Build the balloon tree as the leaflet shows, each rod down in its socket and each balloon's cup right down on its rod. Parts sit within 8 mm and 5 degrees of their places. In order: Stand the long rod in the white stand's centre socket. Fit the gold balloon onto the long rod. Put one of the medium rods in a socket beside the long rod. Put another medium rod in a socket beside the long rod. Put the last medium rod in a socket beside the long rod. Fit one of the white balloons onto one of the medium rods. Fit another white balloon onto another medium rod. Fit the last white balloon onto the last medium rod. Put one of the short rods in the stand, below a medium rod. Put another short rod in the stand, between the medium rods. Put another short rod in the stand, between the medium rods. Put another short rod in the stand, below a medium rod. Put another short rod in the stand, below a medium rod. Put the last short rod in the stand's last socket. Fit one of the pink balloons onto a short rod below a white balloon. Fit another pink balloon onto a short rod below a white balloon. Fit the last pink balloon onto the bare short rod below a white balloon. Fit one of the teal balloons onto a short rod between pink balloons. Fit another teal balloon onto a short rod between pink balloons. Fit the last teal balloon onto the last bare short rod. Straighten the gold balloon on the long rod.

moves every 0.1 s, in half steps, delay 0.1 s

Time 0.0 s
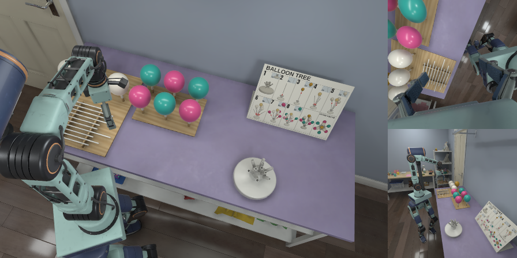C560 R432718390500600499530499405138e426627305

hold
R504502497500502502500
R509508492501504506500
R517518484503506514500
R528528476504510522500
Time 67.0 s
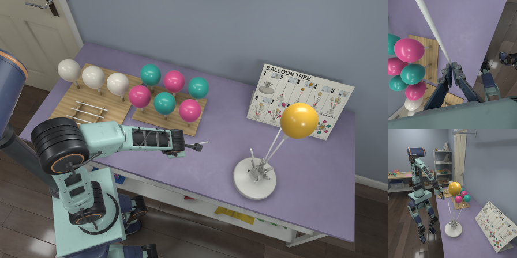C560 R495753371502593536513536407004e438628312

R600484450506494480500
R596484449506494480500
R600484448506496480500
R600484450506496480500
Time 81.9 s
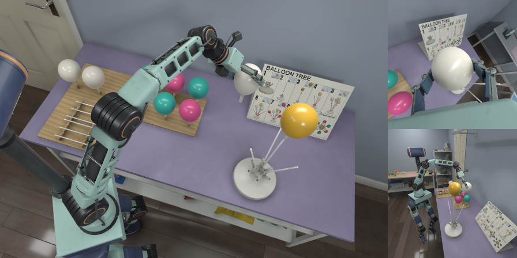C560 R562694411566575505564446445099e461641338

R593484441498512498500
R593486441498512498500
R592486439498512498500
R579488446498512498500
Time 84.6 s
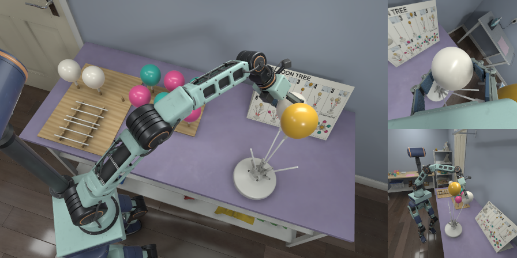C560 R596698384568573491555442440099e478651338

hold
R500504500500500500522
hold
hold
hold
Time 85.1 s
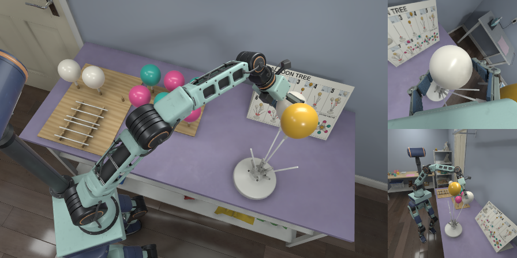C560 R596699384568573491555442440114e478651337

hold
hold
R496494501
R486484503
R476474505
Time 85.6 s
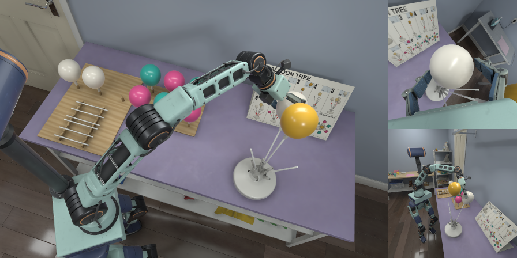C560 R596699384568573491555442440121e478651337

R468466504
R462462505
R458460506
R445464511499496504500
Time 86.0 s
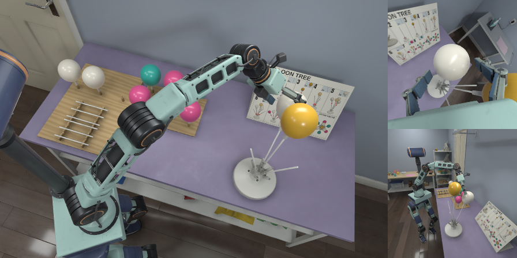C560 R590691385568573491555442440121e473647336

R424474519499490506500
R409486526501484506500
R400496532502480508500
R397508536500476512500
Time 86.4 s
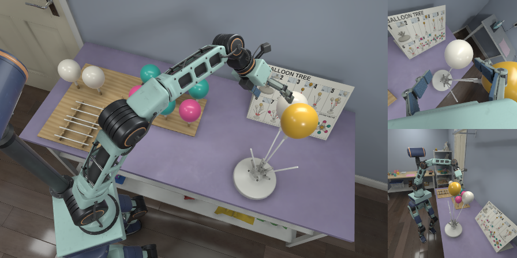C560 R574686389567575496560443444121e463639332

R397516538500476512500
R395520539503474514500
R397522538503474514500
R401526537503474514500
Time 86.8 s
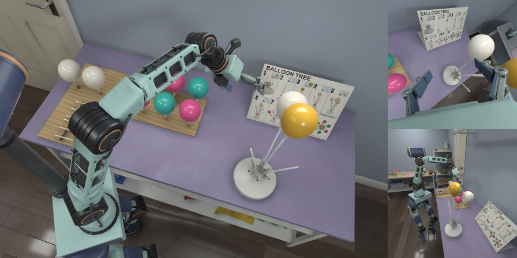C560 R551688397560579509574449456121e451633325

R400530540503472514500
R399530538503472516500
R403530537505472515500
R402532539505472517497
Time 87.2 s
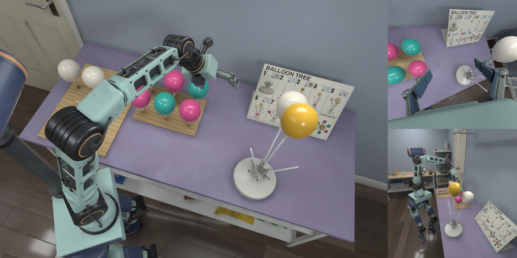C560 R529694406549584522586458471121e442629320

R402534539505470517500
R402536539505470517500
R404538539505470517500
R406538539505470515500
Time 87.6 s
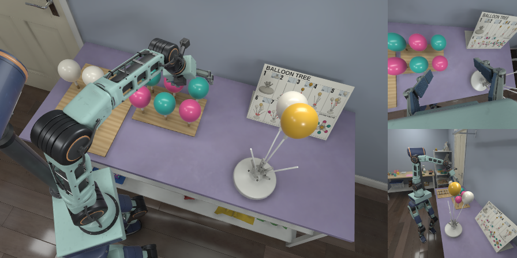C560 R508702414533588535595469490118e437628317

R404542541507470517500
R406542541507472517500
R404542541507470517500
R406542541507472515500
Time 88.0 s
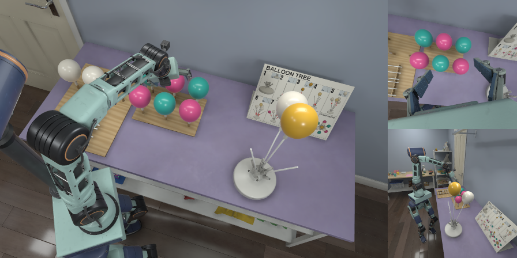C560 R487711423514589544598480510118e436628317

R408544540505472513500
R410544542505474513500
R410544542507474513500e537510523
R408544542506474511500
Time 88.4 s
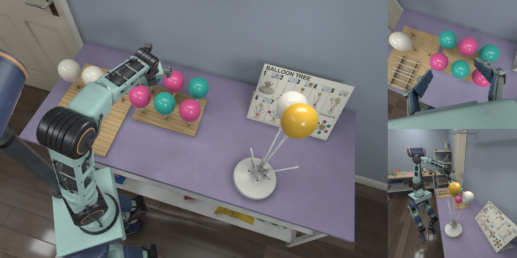C560 R466720432495587548595489529118e440629321

R412544541504476511500
R407546544504478509500
R409546544503478507500
R410542542503478507500
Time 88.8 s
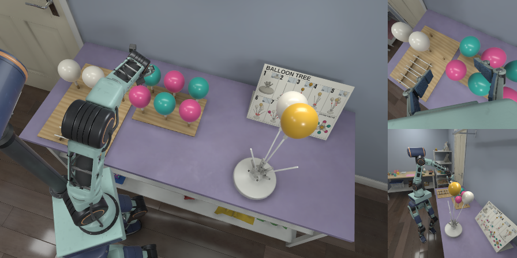C560 R446730442479585549589495546118e449633329

R409544544503478507500
R411542544503480506500
R409542544503482506500
R413542543503482504500
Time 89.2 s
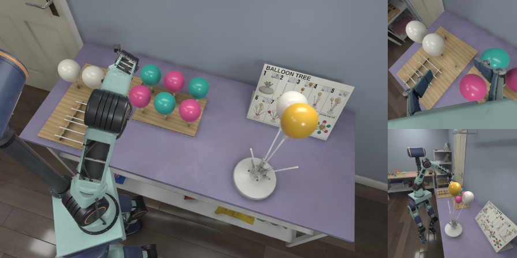C560 R426740451467583546580498560118e454640342

R411542544500482502500
R416538541500484502500
R427532534500488502500
R448522524500492500500
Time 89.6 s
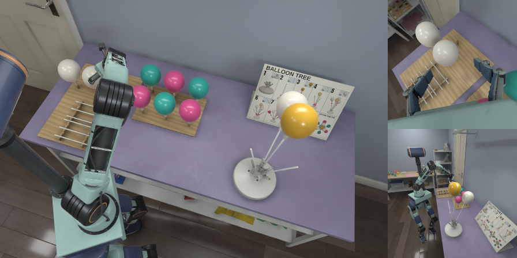C560 R407749461460582541571500570118e453649358

R465514517500494500500
R482508510
hold
hold
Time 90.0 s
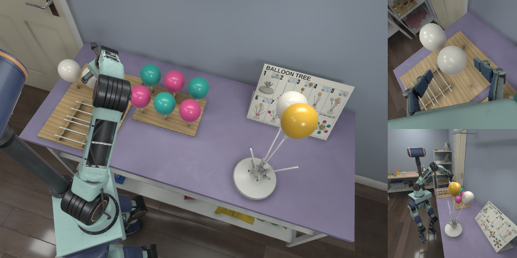C560 R398753465458582538567500574118e450653364

hold
hold
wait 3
R493514503
R484530511
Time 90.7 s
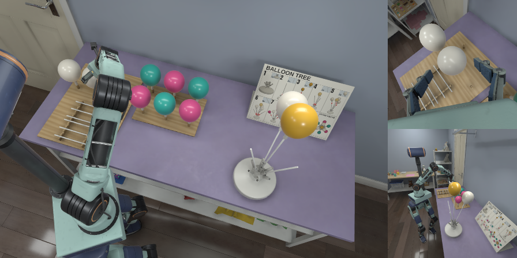C560 R398753465458582539568500574118e450653364

R475546519
R472554524
R472552524
R478540521
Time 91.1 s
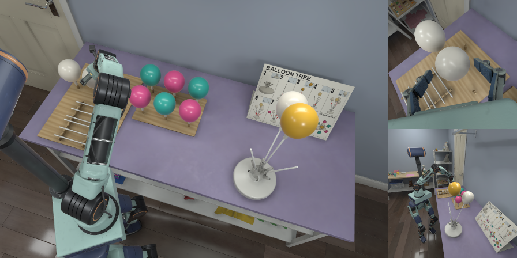C560 R393762468457582538567501574118e448659371

R488524511
R495510505
hold
hold
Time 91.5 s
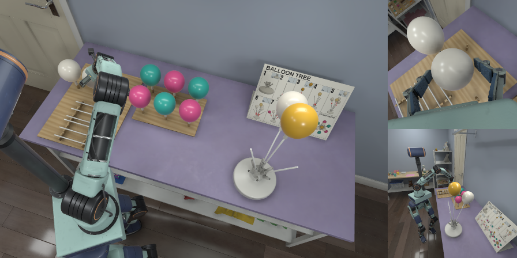C560 R390768471458582539567500574118e446663375

R500500498500500500475
hold
hold
hold
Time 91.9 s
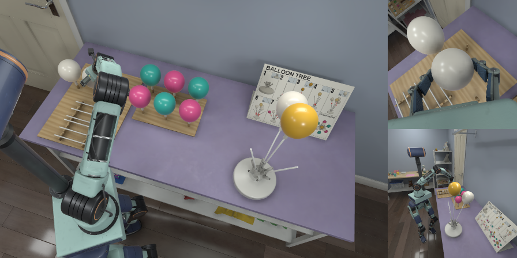C560 R390768471458582539568500574102e446663375

hold
hold
R500500500
R500488500
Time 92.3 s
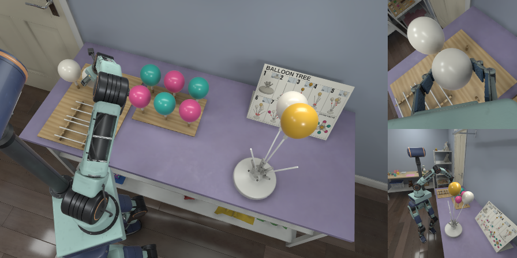C560 R390768471458582539568500574097e446663375

R500472500500500500494
R500454500
R502444498
R515430491500500498500
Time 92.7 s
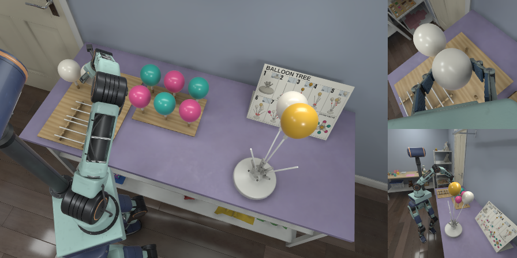C560 R390761471458582539568500574096e446660373

R533420479497504496500
R553418467495506495500
R565426459495508493500
R575432455497510493500
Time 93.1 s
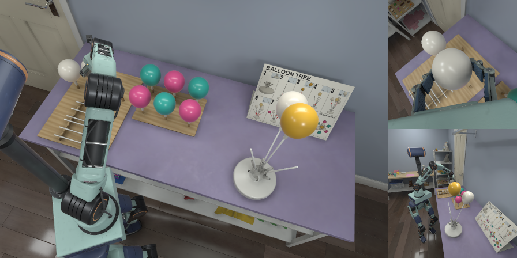C560 R399744466462584539570499571096e445650363

R578440452495510495500e497452431
R582446450495510493500e493458434
R586450449495510493500e495464434
R590452448495510493500
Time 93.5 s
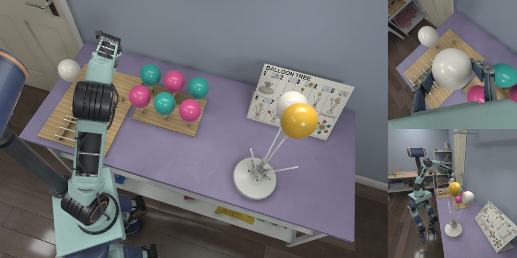C560 R416731455469586540576497565096e445639347

R590456448497510494500
R590460448497512494500
R592462448497512494500
R592466448497510494500
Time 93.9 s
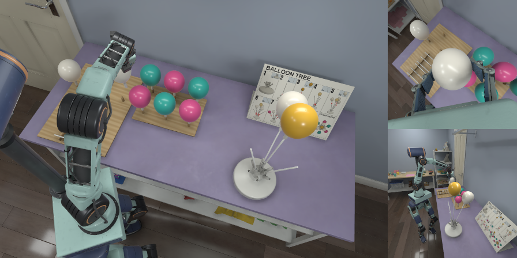C560 R435721444476588541581495559096e443633333

R596466447497510494500
R596468447499510496500
R596470447499510496500
R594472447499510496500
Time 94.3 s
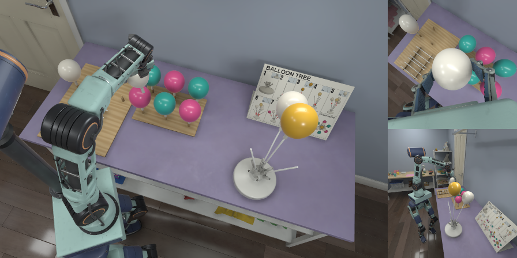C560 R456713432482589542585493552096e440630323

R595474445501512496500
R595476443502510498500
R593476443502510498500
R593476441504510497500
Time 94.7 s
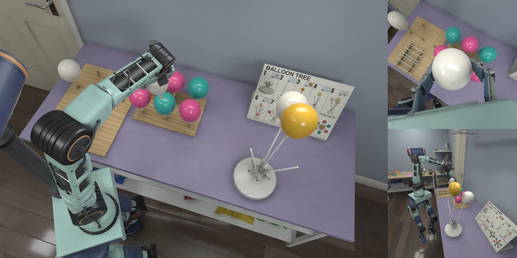C560 R476707419487589544589491545096e438628317

R590478440503510495500
R588478438503512495500
R591478434503512495500
R587478432506512497500
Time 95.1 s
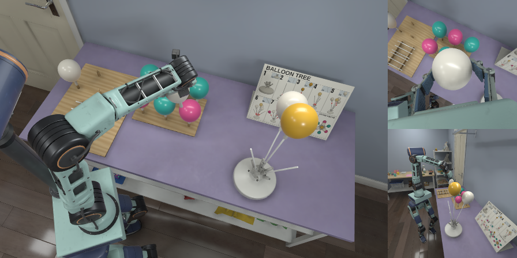C560 R496702406493588548592487537096e437628314

R585478433505512495500
R584478429505512495500
R582480427507512495500
R581478425507512493500
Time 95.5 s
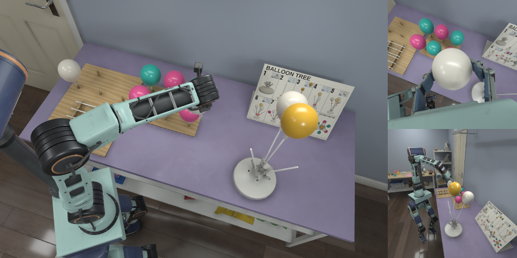C560 R515698390500586552594482528096e438628311

R581476423507512493500
R577478424507512493500
R577480422507512493500
R574478420509514492500
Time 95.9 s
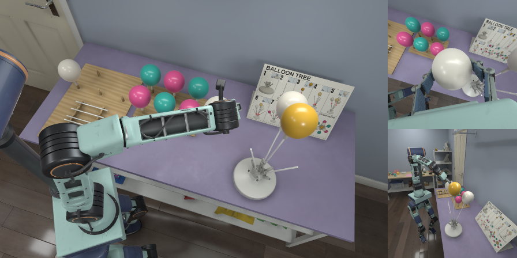C560 R532693373510582556595476519096e440628309

R572478421509514492500
R562480431507512493500
R552484443505510495500
R537490460503508495500
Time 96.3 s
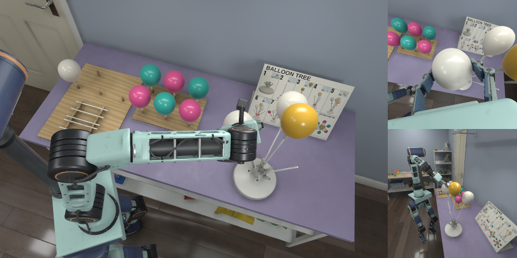C560 R546688357519578560595470509096e445629307

R522494475
R510496490502502498500
R504500497
hold
